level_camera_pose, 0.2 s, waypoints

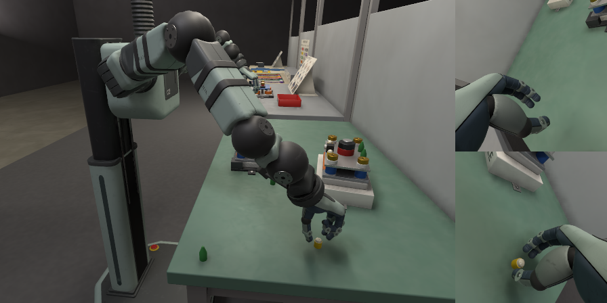R 185 365 471, 0 100 -1, 95 0 32, 28, tips 13 19 104, 20 60 105, 5 60 105, -8 34 55. L 102 230 1323, 1 100 0, -90 1 44, 24, tips 13 -21 104, 20 -57 106, 5 -58 105, -8 -34 55. Base. Camera 1248, 0 37 93, 100 -1 0
R546591368500600499595500532028t500500500i500500500m500500500r500500500 L526558581501600500410501544024t500500500i500500500m500500500r500500500 B500500500

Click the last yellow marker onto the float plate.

R546594368500600499595500532019t500506500i500494500m500493500 L525558581501600500410501544024
